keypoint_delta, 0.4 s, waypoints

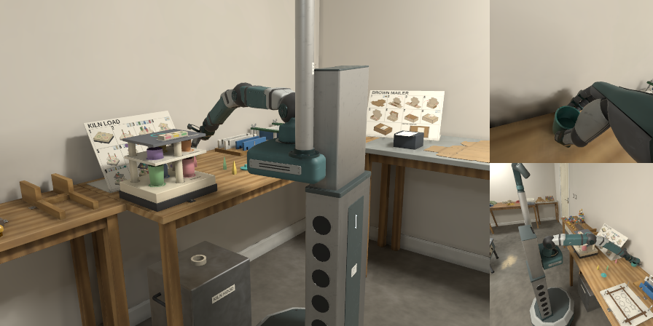R -286 482 2127, -50 86 12, -1 -14 99, 47, tips 15 15 125, 21 77 125, 4 76 125. Base. Camera 1326, -1 25 97, 100 3 0

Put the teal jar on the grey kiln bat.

R514385393500496508495501478t500509499i500494499m500496499 B500500500
